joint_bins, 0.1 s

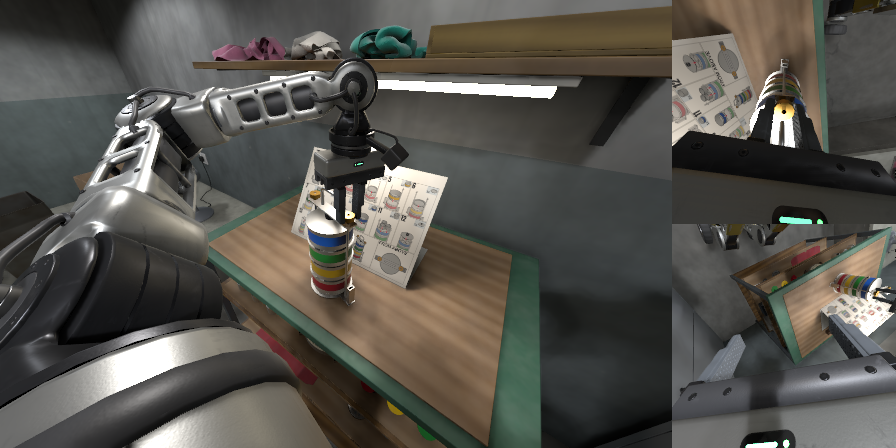R joints 143 89 -86 124 -35 103 -127, 222 -260 1268, 11 52 -85, -13 85 50, 110. L joints 124 74 -105 118 -74 101 -58, 352 319 1120, 0 0 -100, -97 22 0, 24. Torso joints 463. Base. Head 49 35. Camera 98 66 1352, 54 61 -58, 75 -66 0

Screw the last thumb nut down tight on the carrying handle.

128 128 128 128 128 128 128 255 132 128 124 128 129 127 86 46 128 128 128 128 128 128
